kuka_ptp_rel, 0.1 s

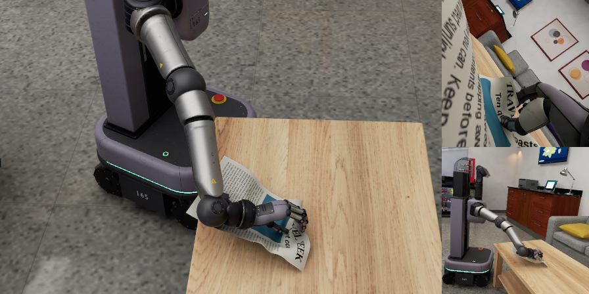R joints 85 32 -24 32 -74 78 56, 607 -382 455, 44 32 -84, 62 57 54, 29, tips 12 20 104, 18 60 105, 3 62 105, -11 56 102. Torso joints 365. Camera 1109 -1379 1699, -42 61 -67, 85 53 -5

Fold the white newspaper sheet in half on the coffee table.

GRIP(29.3)
